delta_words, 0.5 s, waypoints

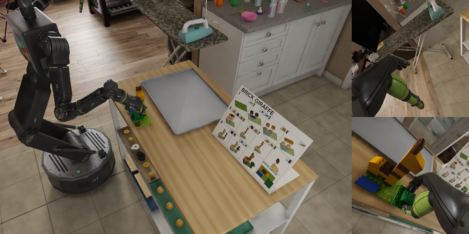R -209 979 1064, 1 100 -3, 91 0 41, 41, tips 14 19 124, 24 75 126, 7 75 125, -10 42 57, -22 41 52. L -578 735 1827, 0 100 0, -76 0 -65, 96, tips 15 12 123, 21 -106 124, 4 -106 125, -13 -107 122, -28 -104 102. Base. Camera 1070, 0 69 73, 100 0 0

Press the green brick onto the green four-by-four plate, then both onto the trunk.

R right 5 up 44 near 8 tipaway 0 open 16t501491500i500509500m500509500r500499506l501498506 L left 1 B500500499
